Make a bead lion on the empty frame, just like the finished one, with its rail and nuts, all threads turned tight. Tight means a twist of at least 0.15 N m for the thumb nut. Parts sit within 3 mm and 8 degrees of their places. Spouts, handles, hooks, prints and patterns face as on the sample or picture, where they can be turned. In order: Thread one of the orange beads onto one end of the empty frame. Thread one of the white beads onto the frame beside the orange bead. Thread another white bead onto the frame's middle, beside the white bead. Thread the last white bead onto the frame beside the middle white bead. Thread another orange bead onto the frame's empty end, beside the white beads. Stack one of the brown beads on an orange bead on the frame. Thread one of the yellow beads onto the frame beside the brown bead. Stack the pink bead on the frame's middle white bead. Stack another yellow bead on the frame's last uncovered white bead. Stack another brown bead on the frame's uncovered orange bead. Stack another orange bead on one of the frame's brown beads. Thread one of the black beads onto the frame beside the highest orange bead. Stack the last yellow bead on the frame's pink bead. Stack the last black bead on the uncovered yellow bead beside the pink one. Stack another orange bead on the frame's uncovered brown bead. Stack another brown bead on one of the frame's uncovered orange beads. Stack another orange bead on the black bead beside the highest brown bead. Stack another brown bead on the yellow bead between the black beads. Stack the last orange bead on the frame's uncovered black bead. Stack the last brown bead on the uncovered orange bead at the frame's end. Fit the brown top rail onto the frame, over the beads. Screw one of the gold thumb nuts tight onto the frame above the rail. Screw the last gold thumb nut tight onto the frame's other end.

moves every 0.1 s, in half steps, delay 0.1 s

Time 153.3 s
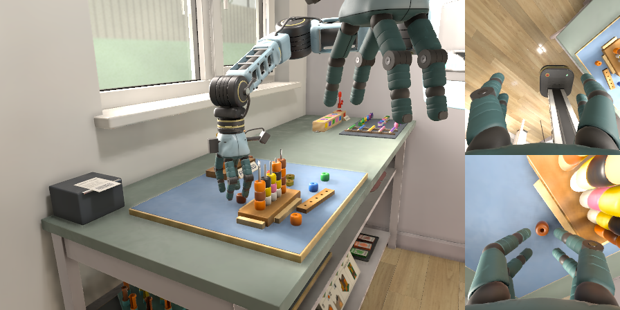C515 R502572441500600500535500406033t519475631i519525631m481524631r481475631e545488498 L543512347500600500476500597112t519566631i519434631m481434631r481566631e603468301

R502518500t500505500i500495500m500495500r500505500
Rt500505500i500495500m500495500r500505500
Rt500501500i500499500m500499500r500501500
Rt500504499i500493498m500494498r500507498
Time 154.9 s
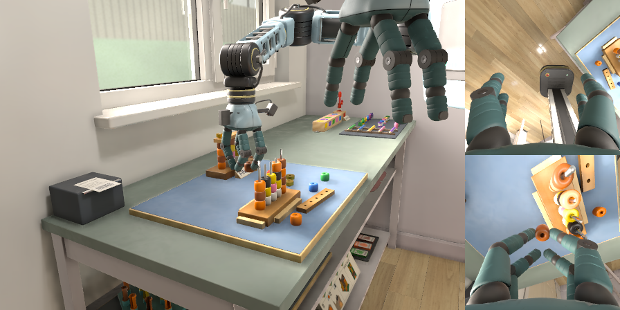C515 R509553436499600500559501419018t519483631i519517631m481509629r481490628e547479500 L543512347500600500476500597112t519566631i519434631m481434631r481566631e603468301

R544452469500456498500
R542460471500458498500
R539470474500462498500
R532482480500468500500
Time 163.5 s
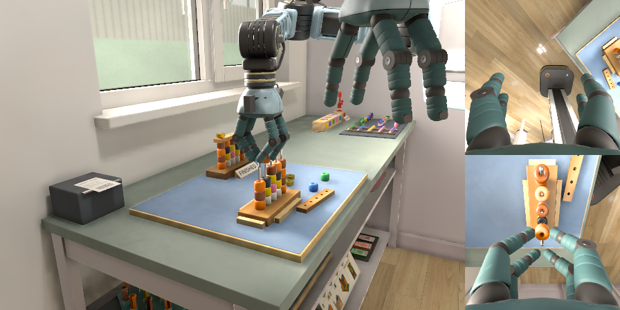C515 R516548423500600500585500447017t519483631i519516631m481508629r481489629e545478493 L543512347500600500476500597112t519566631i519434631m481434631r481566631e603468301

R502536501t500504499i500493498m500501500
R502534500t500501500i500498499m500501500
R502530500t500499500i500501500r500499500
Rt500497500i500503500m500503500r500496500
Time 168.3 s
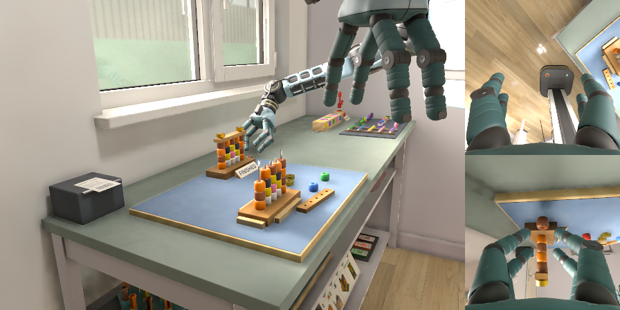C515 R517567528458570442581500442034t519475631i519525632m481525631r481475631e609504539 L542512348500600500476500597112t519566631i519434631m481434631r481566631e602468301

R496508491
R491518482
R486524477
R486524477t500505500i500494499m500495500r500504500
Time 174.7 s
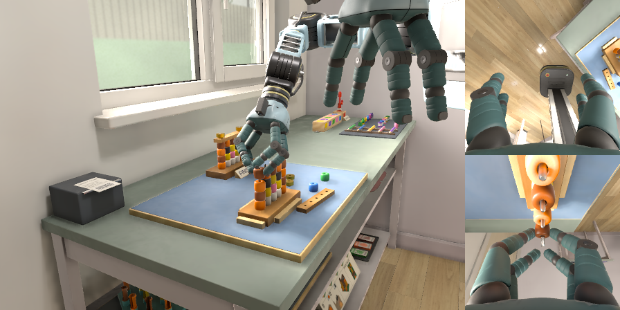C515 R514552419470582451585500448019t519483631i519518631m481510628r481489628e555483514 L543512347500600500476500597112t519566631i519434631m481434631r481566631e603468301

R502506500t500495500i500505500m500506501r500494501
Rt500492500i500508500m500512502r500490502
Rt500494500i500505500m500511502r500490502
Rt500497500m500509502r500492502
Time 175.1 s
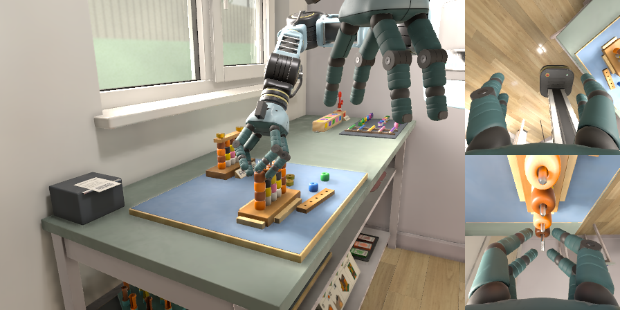C515 R514553419471583452585500447030t519477631i519523631m481517630r481482630e555482513 L543512347500600500477500597112t519566631i519434631m481434631r481566631e603468301

Rm500506501r500495501
R507488502502500500500r500497501
R512468505503502497500
R531454517511504493500
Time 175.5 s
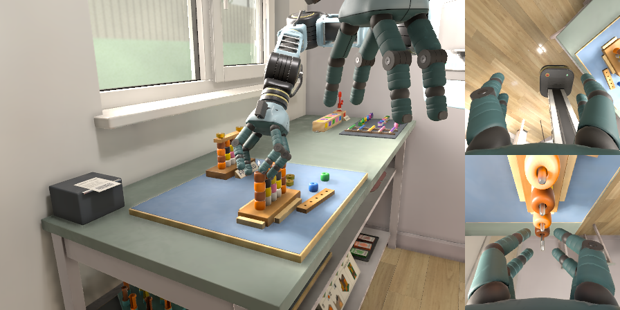C515 R514551419471583453585500447033t519475631i519525631m481524631r481476631e555482514 L542512347500600500476500597112t519566631i519434631m481434631r481566631e603468301

R560456535521506486500r500499500
R586468549530508480500
R601478557537510474500e516470513
R605496558538510472500e507478504
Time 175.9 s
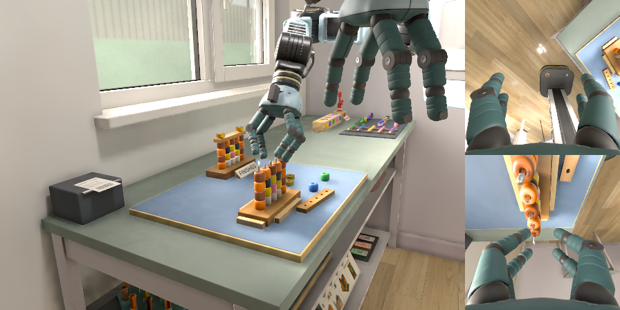C515 R526545427477592467583500444033t519475631i519525631m481524631r481475631e558478517 L543512347500600500476500597112t519566631i519434631m481434631r481566631e603468301

R603520559538510472500e502482500
R596548556536510472500
R589570552533508473500
R575586545527506477500
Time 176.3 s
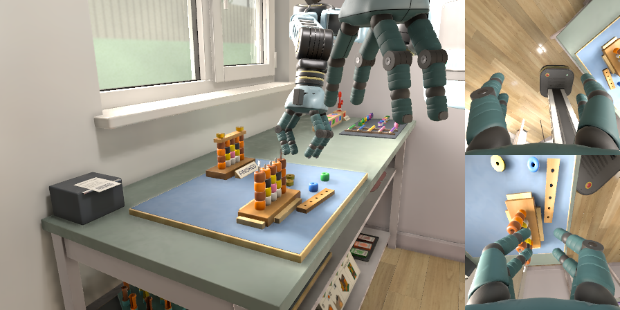C515 R541550436489598485579500439033t519475631i519525631m481524631r481475631e559476517 L543512347500600500476500597112t519566631i519434631m481434631r481566631e603468301

R560594535520506483500
R543586524516504488500
R529570516510502491500
R519548510
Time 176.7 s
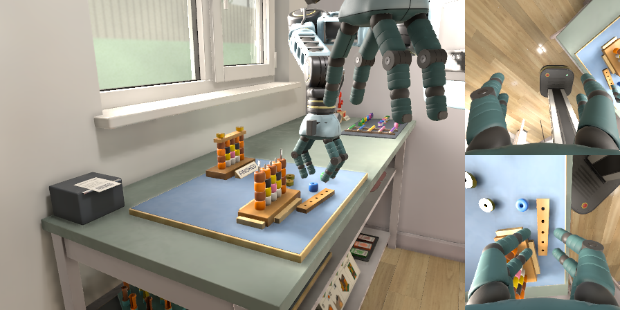C515 R551565442498600498578500437033t519475631i519525631m481524631r481475631e556481514 L543512347500600500477500597112t519566631i519434631m481434631r481566631e603468301

R512530507503502497500
R509514504
hold
hold
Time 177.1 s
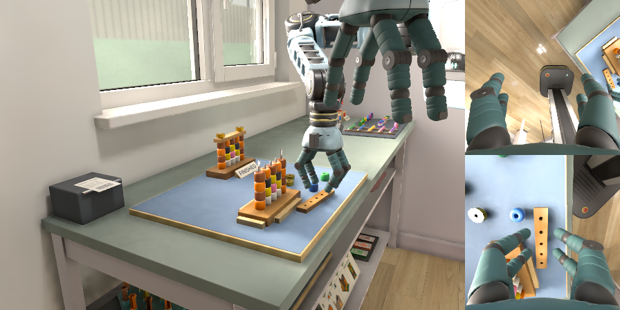C515 R552570443500600500577500436033t519475631i519525631m481524631r481475631e554483513 L543512347500600500477500597112t519566631i519434631m481434631r481566631e603468301

hold
R502512500
R502524500
R502532501
R500532502t500505500i500495500m500495500r500505500e495526497
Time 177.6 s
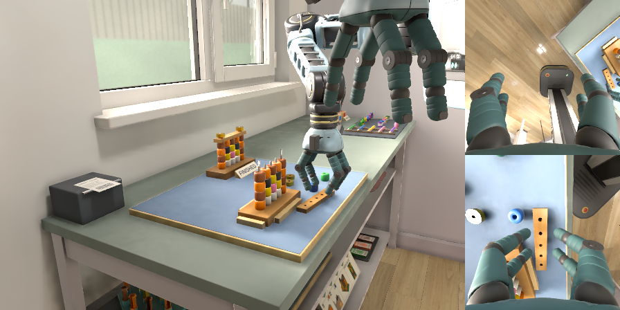C515 R553573443500600500577500436033t519475631i519525631m481524631r481475631e553485512 L543512347500600500476500597112t519566631i519434631m481434631r481566631e603468301

R500526502
R502518500t500505500i500495500r500505500
Rt500505500i500495500m500495500r500505500
Rt500505500i500495500m500496500r500505500
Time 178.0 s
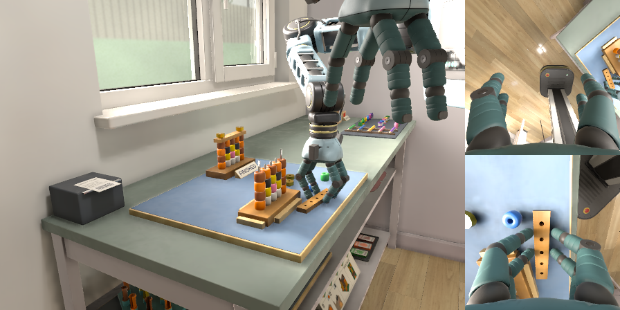C515 R553577443500600500577500436024t519480631i519520631m481520631r481480631e553488511 L543512347500600500477500597112t519566631i519434631m481434631r481566631e603467301

R502502500t500502499i500496499m500497499r500504499
Rt500504498i500491497m500493497r500508497
Rt500504498r500508497
Rm500493498
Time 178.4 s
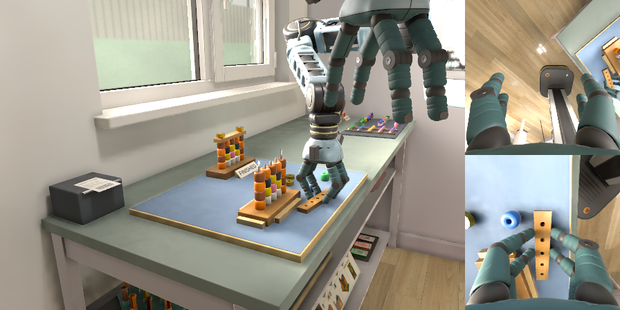C515 R553577443500600500577500436021t519482631i519519631m481518631r481481631e553488511 L543512347500600500476500597112t519566631i519434631m481434631r481566631e603468301

R500488500i500493498
R498466500
R489434499500498500500
R481404497500496500500
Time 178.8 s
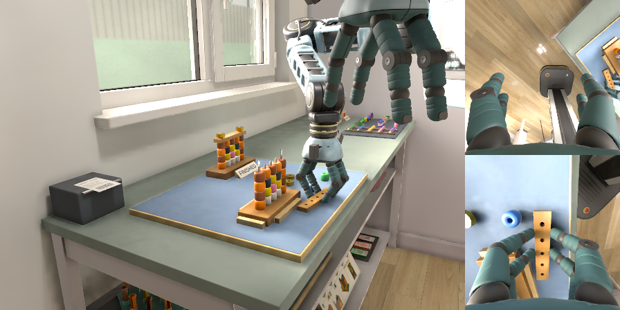C515 R552574443500600500577500436020t519482631i519518631m481518631r481482631e554486513 L542512347500600500476500597112t519566631i519434631m481434631r481566631e603468301

R469384493500494500500
R458376490500494500500e512446505
R441384486500492500500
R419400481500488500500
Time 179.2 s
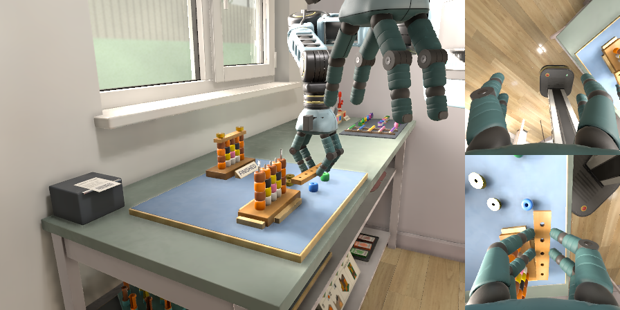C515 R546555442500600500579500439020t519482631i519518631m481518631r481482631e556478515 L543512347500600500476500597112t519566631i519434631m481434631r481566631e603468301

R408418478500486500500
R403432477500486500500
R419456481500488500500
R443486487500492502500
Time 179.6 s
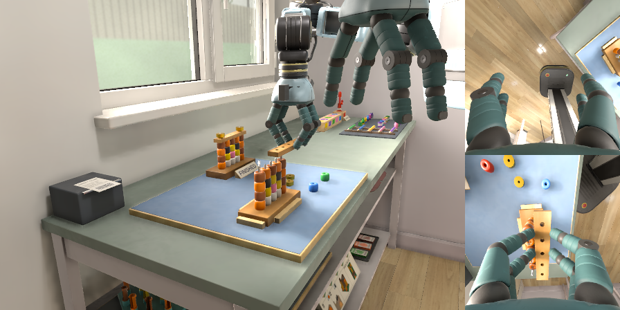C515 R531541438501600500583499445020t519482631i519518631m481518631r481482631e553474509 L542512347500600500477500597112t519566631i519434631m481434631r481566631e603468301

R468508494
R485516498500498502500
R496512499
hold
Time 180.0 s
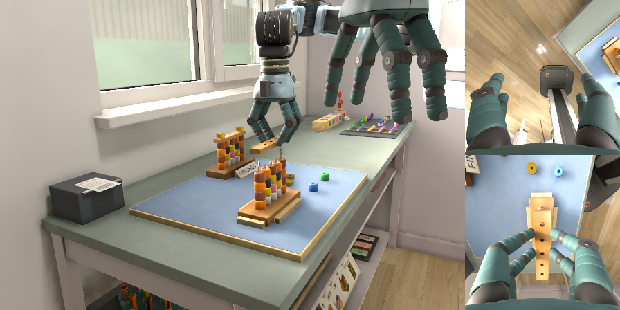C515 R525542437500600500585500447020t519482631i519518631m481518631r481482631e552474507 L543512347500600500477500597112t519566631i519434631m481434631r481566631e603468301

hold
hold
R502506501
R503514503
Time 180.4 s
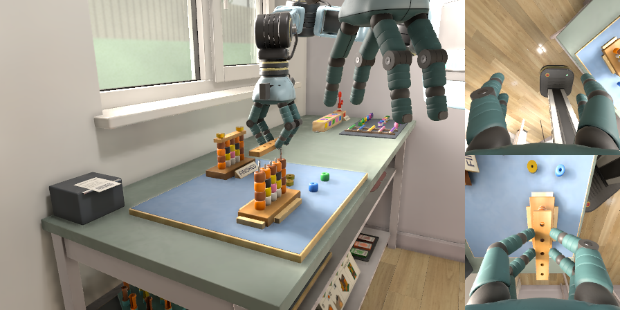C515 R525543436500600500585500447020t519482631i519518631m481518631r481482631e552475507 L543512347500600500476500597112t519566631i519434631m481434631r481566631e603468301

R503520503
R502522501
R502522500
R502522500
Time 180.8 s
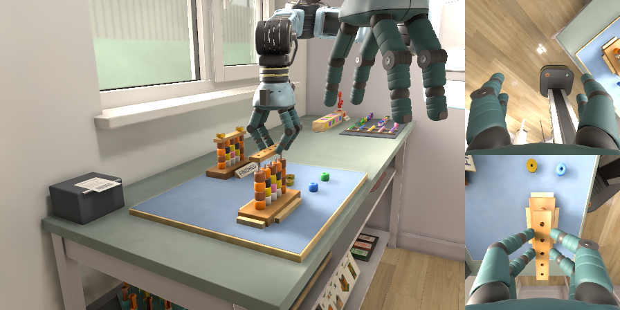C515 R525547437500600500585500447020t519482631i519518631m481518631r481482631e551476507 L543512347500600500476500597112t519566631i519434631m481434631r481566631e603468301

R502522500
R502522501
R502520501
R502516501t500503499i500495498m500495498r500505498
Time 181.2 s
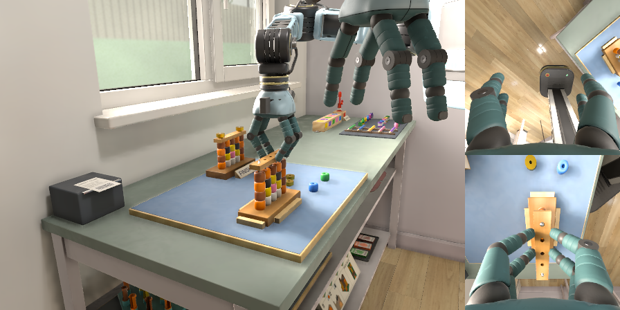C515 R525551437500600500585500447020t519482631i519518631m481518631r481482631e551478507 L543512347500600500477500597112t519566631i519434631m481434631r481566631e603468301

R502512500t500501500i500498500m500498500r500502500
Rt500499500i500501500m500501500r500499500
Rt500497500i500503500m500503500r500497500
Rt500495500i500505500m500505500r500495500
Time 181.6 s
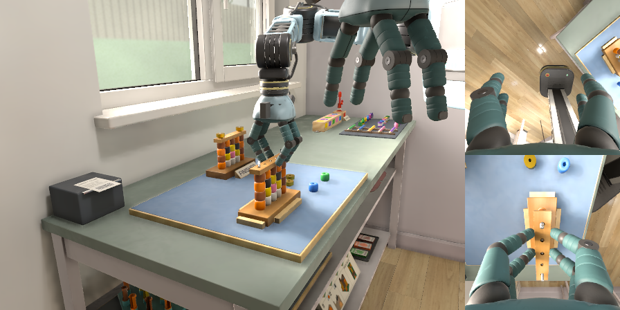C515 R525552437500600500585500447022t519481631i519519631m481519631r481480631e551478506 L543512347500600500476500597112t519566631i519434631m481434631r481566631e603468301

hold
R502500501t500497500i500504500m500504500
Rt500498500r500498500
Rm500502500
R502486501500498500500t500498500i500502500m500502500r500498500
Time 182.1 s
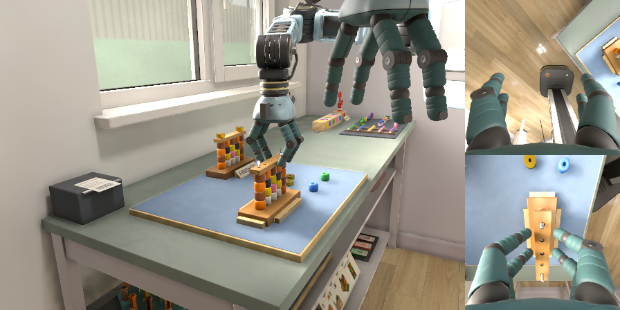C515 R525552437500600500585500447032t519476631i519524631m481524631r481476631e551478506 L543512347500600500476500597112t519566631i519434631m481434631r481566631e603468301

R502464501500496500500e505480503
R508452508498480500500
R518454522499452502500
R525468535498426500500
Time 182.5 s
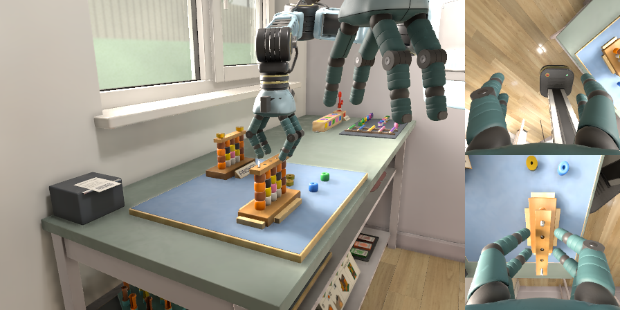C515 R526547437500600499588500453035t519474631i519526631m481525631r481474631e553476509 L543512347500600500477500597112t519566631i519434631m481434631r481566631e603468301

R531482544500410500500
R532492548500406500500
R533498550500404500500
R533498551502404500500
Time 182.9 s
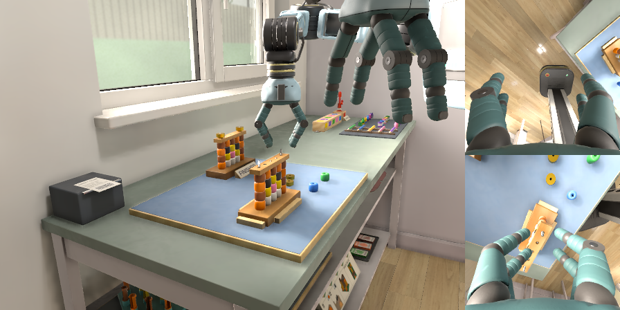C515 R530544445500600499600500502035t519474631i519526631m481526631r481474631e559477517 L543512347500600500476500597112t519566631i519434631m481434631r481566631e603468301

R534500553502404500500e541508541
R532508556502406500500
R531522556500406500500
R531538558500404500500
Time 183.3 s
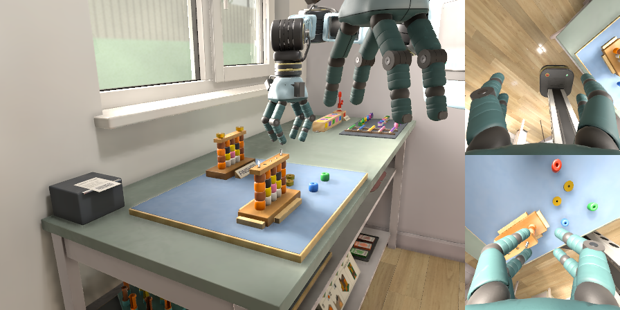C515 R535544453500600499587500549035t519474631i519526631m481526631r481474631e564479523 L543512347500600500476500597112t519566631i519434631m481434631r481566631e603468301

R530550561500404500500
R528556561500404498500
R524558562500406498500
R522558563501404496500
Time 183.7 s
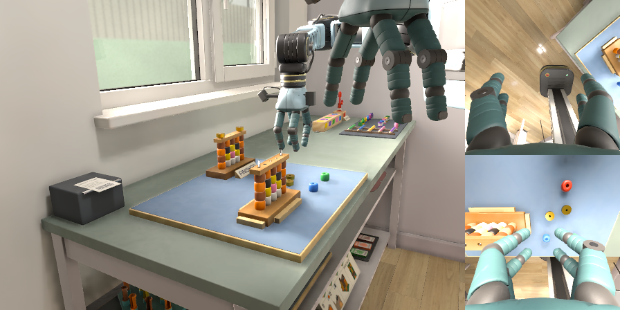C515 R539552463501600499547501588035t519474631i519526631m481526631r481474631e574485531 L543512347500600500476500597112t519566631i519434631m481434631r481566631e603468301

R520558565500404494500
R517554562500408494500
R514550556500416494500
R512542547502428493500
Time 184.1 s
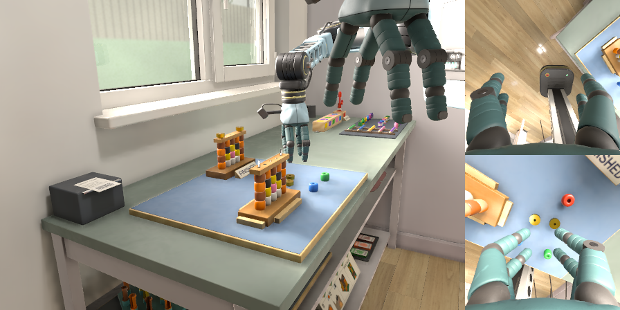C515 R543563475505600500487500599035t519474631i519526631m481526631r481474631e584489536 L543512347500600500476500597112t519566631i519434631m481434631r481566631e603468301

R509532535503446495500
R506522523503462497500
R503512514501478498500
R502506508501488498500
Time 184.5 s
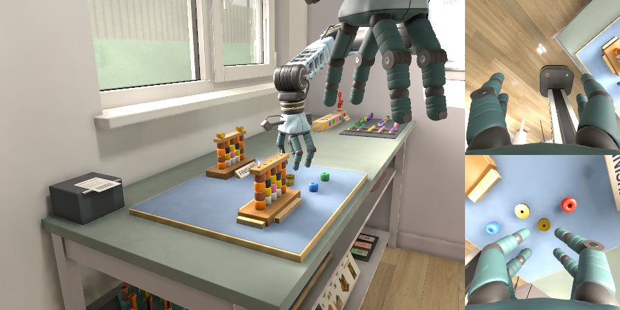C515 R544568481508600503458500591035t519474631i519526631m481526631r481474631e585490536 L543512347500600500476500597112t519566631i519434631m481434631r481566631e602468301

R503502503500494500500
hold
hold
hold
